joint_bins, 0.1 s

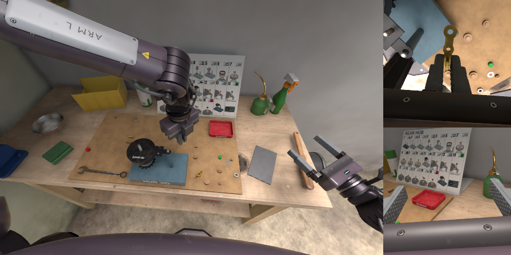R joints 38 107 -100 124 54 23 -109, 414 -334 215, 86 51 0, 51 -86 0, 110. L joints 133 16 -129 113 -51 28 47, 428 60 188, 1 0 -100, 70 -71 1, 9. Torso joints 798. Base. Camera 130 3 624, 63 5 -78, 8 -100 0

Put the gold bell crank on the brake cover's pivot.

128 128 128 128 128 128 128 255 134 137 128 138 125 130 100 14 127 128 128 128
